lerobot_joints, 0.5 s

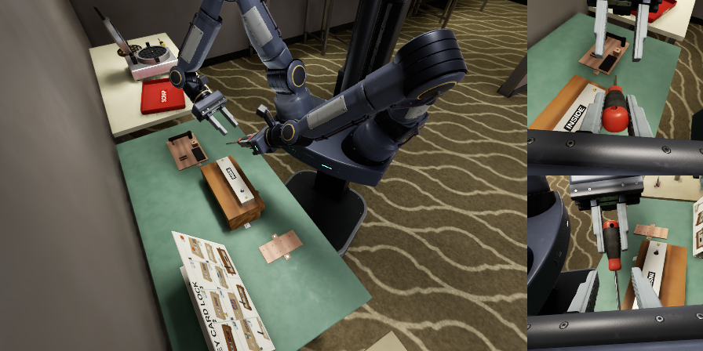R joints 7 21 -37 114 39 82 29, 329 -248 224, 2 85 -53, 100 -3 -1, 41. L joints -16 43 22 119 86 16 36, 329 -172 207, -1 -83 -56, -100 1 0, 26. Torso joints 435. Base. Camera 805 262 783, -51 -40 -76, -60 80 -1
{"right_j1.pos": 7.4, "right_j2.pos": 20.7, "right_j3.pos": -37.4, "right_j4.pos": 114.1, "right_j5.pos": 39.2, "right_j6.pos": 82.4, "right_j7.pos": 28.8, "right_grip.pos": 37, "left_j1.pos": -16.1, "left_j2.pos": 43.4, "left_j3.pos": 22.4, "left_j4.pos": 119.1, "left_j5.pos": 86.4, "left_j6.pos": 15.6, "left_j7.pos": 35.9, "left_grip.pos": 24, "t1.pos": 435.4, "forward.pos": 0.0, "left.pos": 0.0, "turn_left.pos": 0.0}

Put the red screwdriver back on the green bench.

{"right_j1.pos": 5.6, "right_j2.pos": 23.1, "right_j3.pos": -34.9, "right_j4.pos": 119.1, "right_j5.pos": 43.2, "right_j6.pos": 75.7, "right_j7.pos": 26.6, "right_grip.pos": 37, "left_j1.pos": -16.1, "left_j2.pos": 43.6, "left_j3.pos": 22.4, "left_j4.pos": 119.0, "left_j5.pos": 86.4, "left_j6.pos": 15.6, "left_j7.pos": 35.7, "left_grip.pos": 1, "t1.pos": 435.4, "forward.pos": -0.2, "left.pos": 0.1, "turn_left.pos": 0.0}
